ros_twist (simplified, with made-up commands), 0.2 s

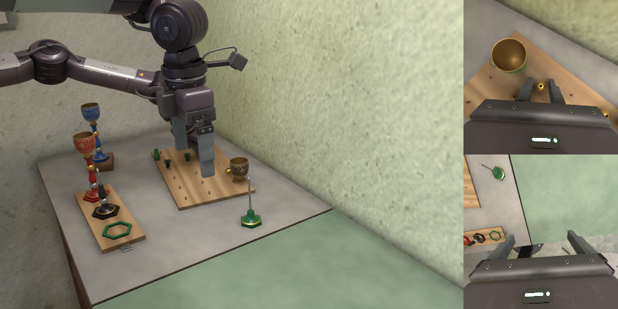R 527 -263 1111, 0 0 -100, 0 -100 0, 110. L 745 292 849, 46 25 -86, 47 -88 0, 32. Base. Camera 320 -886 1406, 37 83 -42, 90 -43 -6

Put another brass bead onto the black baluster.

right_twist: {linear: {x: 0.000, y: 0.000, z: 0.000}, angular: {x: 0.00, y: 0.00, z: 0.00}}
right_gripper: {position: 0.110}
left_twist: {linear: {x: 0.000, y: 0.000, z: 0.000}, angular: {x: 0.00, y: 0.00, z: 0.00}}
left_gripper: {position: 0.015}
cmd_vel: {linear: {x: 0.000, y: 0.000}, angular: {z: 0.00}}
